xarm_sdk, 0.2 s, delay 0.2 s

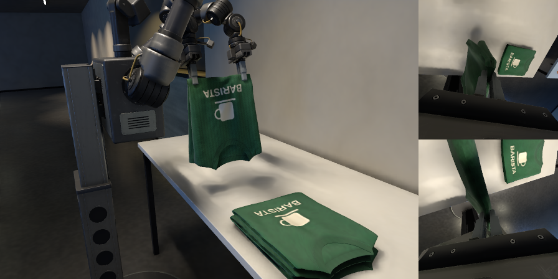R 276 -109 437, -1 -31 -95, 0 -95 31, 9. L 483 -109 436, 0 -31 -95, 0 -95 31, 8. Base. Camera -161 -1207 555, 39 88 -28, 91 -42 -4
right.set_servo_cartesian([276.0, -108.6, 436.6, 162.2, 0.4, -0.2])
right.set_gripper_position(71)
left.set_servo_cartesian([482.6, -109.4, 436.2, 162.0, -0.2, 0.0])
left.set_gripper_position(63)
base.move(0.0, 0.0, 0.0)

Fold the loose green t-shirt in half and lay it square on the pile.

right.set_servo_cartesian([275.9, -108.8, 436.8, 162.1, 0.4, -0.2])
right.set_gripper_position(35)
left.set_servo_cartesian([482.6, -109.6, 436.5, 162.0, -0.2, 0.1])
left.set_gripper_position(32)
base.move(10.9, -0.4, -5.0)
